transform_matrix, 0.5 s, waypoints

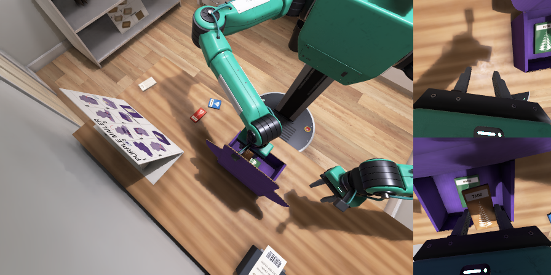R 612 -32 947, 0 -1 -100, 0 -100 1, 50. L 582 240 967, 19 -7 -98, -35 -94 0, 45. Base. Camera 864 -19 1628, -26 -23 -94, -65 76 -1
right matrix: 1.000 0.004 0.000 0.612 0.004 -1.000 -0.010 -0.032 0.000 0.010 -1.000 0.947; gripper: 0.050
left matrix: 0.919 -0.349 0.186 0.582 -0.341 -0.937 -0.070 0.240 0.199 0.001 -0.980 0.967; gripper: 0.045
base: 0.000 0.000 0.000

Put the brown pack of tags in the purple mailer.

right matrix: 1.000 -0.004 0.005 0.622 -0.004 -1.000 -0.011 0.004 0.005 0.011 -1.000 0.868; gripper: 0.042
left matrix: 0.919 -0.349 0.186 0.582 -0.341 -0.937 -0.070 0.241 0.198 0.001 -0.980 0.967
